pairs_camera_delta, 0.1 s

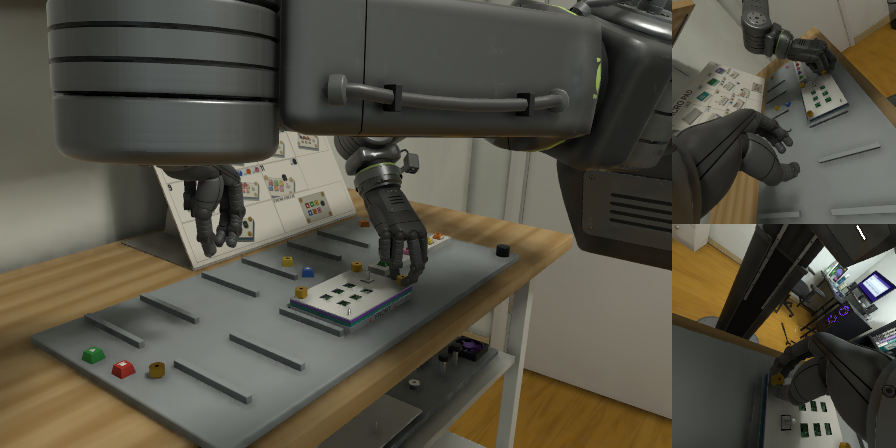R 90 68 835, -3 95 30, 45 28 -85, 8, tips 8 28 104, 24 45 104, 8 52 105, -9 34 55, -18 33 50. L -128 19 672, -3 95 30, -30 28 -91, 21, tips 13 -22 104, 20 -57 105, 5 -56 106, -8 -34 55, -18 -33 50. Base. Camera 361, 3 -95 -30

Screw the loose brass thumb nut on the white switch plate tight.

R: position x=+0 y=+0 z=+0 grip=-8 thumb thumb_x=+6 thumb_y=+10 thumb_z=-2 index index_x=-4 index_y=-3 index_z=-1 middle middle_x=+0 middle_y=-6 middle_z=-1 ring ring_x=+0 ring_y=+0 ring_z=-1 little little_x=+0 little_y=+0 little_z=+0 | L: position x=+0 y=+0 z=+0 rotation rx=+0.0 ry=+0.0 rz=+0.0 grip=+1 thumb thumb_x=+0 thumb_y=+0 thumb_z=+0 index index_x=+0 index_y=+0 index_z=+0 middle middle_x=+0 middle_y=+0 middle_z=+0 ring ring_x=+0 ring_y=+0 ring_z=-1 little little_x=-1 little_y=+0 little_z=-1 | base forward=+0 left=+0 turn_left=+0.0
